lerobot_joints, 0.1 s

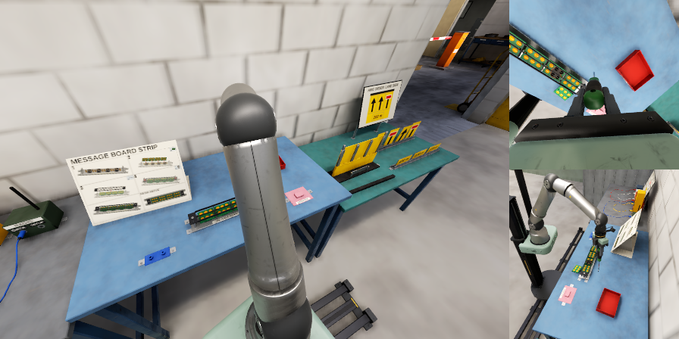R joints 11 25 -17 89 1 59 118, 547 -253 244, 7 -16 -99, 58 -80 17, 31. Torso joints 554. Base. Camera 1 100 713, 61 -44 -66, -59 -81 0
{"j1.pos": 11.3, "j2.pos": 25.4, "j3.pos": -17.2, "j4.pos": 88.9, "j5.pos": 0.9, "j6.pos": 59.1, "j7.pos": 117.6, "grip.pos": 28, "t1.pos": 553.5, "forward.pos": 0.0, "left.pos": 0.0, "turn_left.pos": 0.0}

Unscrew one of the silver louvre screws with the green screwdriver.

{"j1.pos": 11.3, "j2.pos": 23.0, "j3.pos": -23.2, "j4.pos": 92.6, "j5.pos": 6.3, "j6.pos": 61.9, "j7.pos": 137.0, "grip.pos": 20, "t1.pos": 553.6, "forward.pos": 0.1, "left.pos": 0.1, "turn_left.pos": 0.0}
